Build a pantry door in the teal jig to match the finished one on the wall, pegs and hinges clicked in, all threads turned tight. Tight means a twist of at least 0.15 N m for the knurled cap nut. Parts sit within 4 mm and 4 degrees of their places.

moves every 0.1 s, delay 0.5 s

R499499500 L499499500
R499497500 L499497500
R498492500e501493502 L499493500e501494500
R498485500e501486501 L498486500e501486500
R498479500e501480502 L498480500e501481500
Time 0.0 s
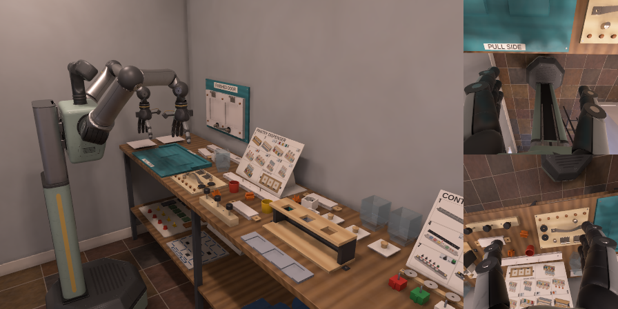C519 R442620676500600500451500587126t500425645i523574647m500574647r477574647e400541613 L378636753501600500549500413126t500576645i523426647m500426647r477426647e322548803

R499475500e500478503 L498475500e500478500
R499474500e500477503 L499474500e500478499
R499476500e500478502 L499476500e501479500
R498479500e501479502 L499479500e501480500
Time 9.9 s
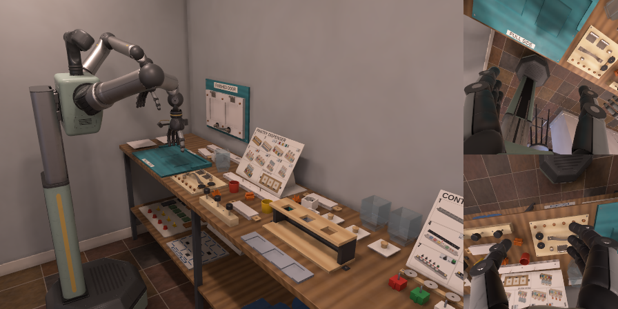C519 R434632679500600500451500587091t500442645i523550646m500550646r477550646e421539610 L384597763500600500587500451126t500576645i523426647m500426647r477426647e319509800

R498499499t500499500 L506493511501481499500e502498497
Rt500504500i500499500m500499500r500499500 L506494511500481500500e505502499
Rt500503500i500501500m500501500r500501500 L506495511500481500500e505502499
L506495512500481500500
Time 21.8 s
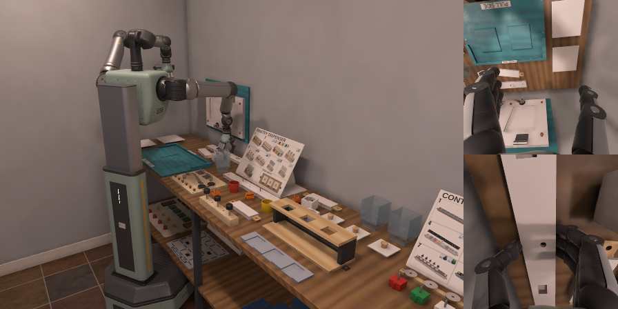C519 R494694830500600499416499445047t500463644i523528646m500528646r477529646e497576770 L391582877500600500460500591126t500576645i523426647m500426647r477426647e330506829

R494461496
R497456497
R497455498
R497455499
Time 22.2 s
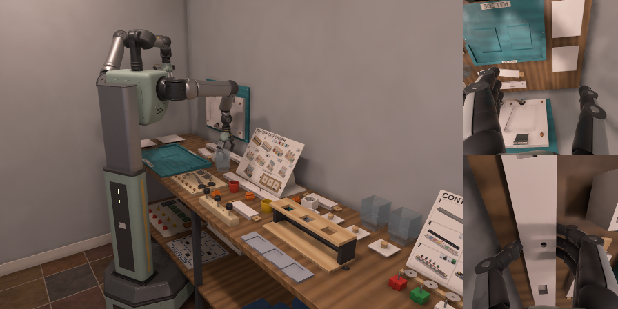C519 R493690829500600500416499445047t500463644i523528646m500528646r477528646e499574769 L391582877500600500460500591126t500576645i523426647m500426647r477426647e330506829

R498459498500500499500e500478496
R491467497e499480497
R479477495
R466487493
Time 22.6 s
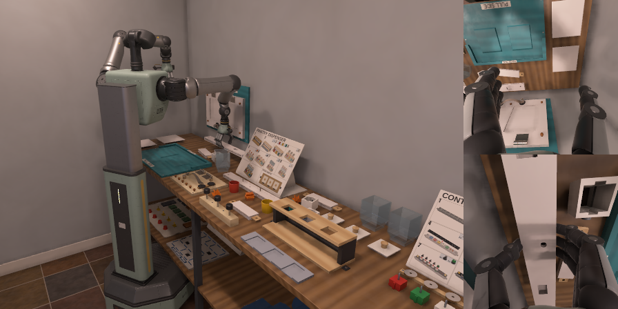C519 R490673827500600500416500445047t500463644i523528646m500528646r477528646e503562763 L391582877500600500460500591126t500576645i523426647m500426647r477426647e330506829

R454494491
R447497489
R446498489
R446498489e487500519
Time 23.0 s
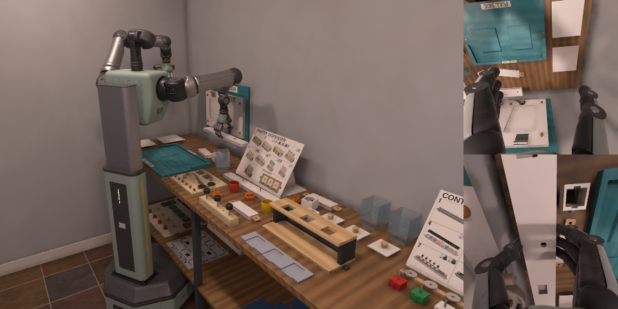C519 R487657827500600500416500446047t500463644i523528646m500528646r477528646e503554761 L391582877500600500460500591126t500576645i523426647m500426647r477426647e330506829

R446499489e485499521
R446499489e481502524
R446499488500499500500e479503525
R447498489e476502526
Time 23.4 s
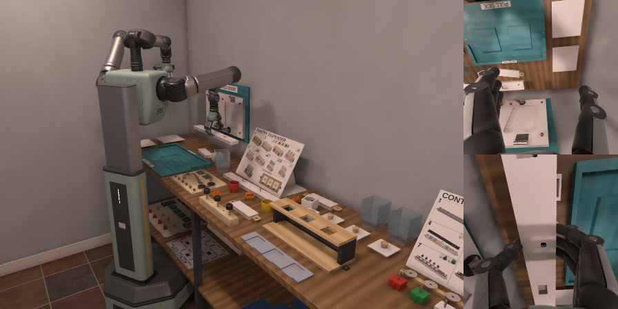C519 R471655824500600500416500446047t500463644i523528646m500528646r477528646e501554763 L391582877500600500460500591126t500576645i523426647m500426647r477426647e330506829

R446498489e470494528
R447498489e467490527
R447498488e465494526
R449500489e464502525
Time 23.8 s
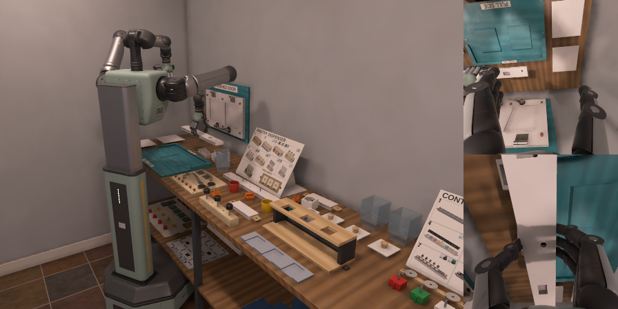C519 R447655819500600500416500446047t500463644i523528646m500528646r477528646e495554772 L391582877500600500460500591126t500576645i523426647m500426647r477426647e330506829

R451503490499499501500e464507523
R458509491e468511519
R467517492e471516516
R479524494
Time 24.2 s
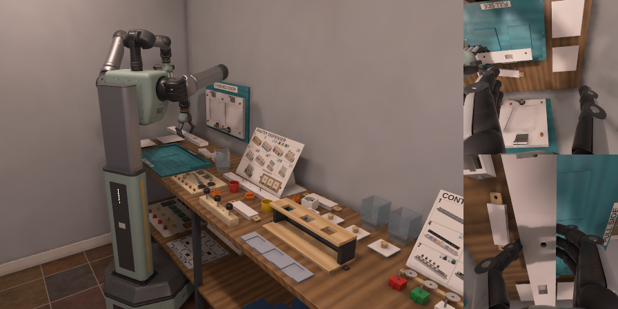C519 R421655814501600500416501445047t500463644i523528646m500528646r477528646e478552787 L391582877500600500460500591126t500576645i523426647m500426647r477426647e330506829

R489527497
R496526498
R500519498
R501511498
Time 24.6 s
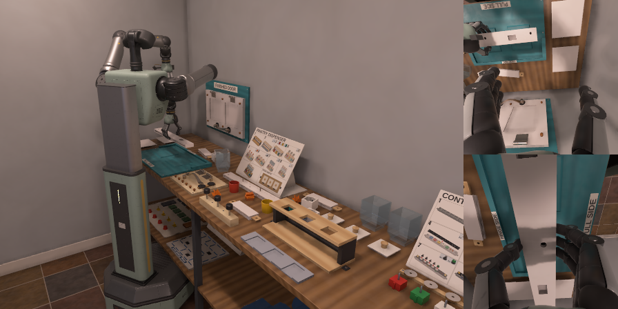C519 R402658811500600499417500444047t500463644i523528646m500528646r477528646e466554794 L391582877500600500460500591126t500576645i523426647m500426647r477426647e330506829

hold
hold
hold
hold
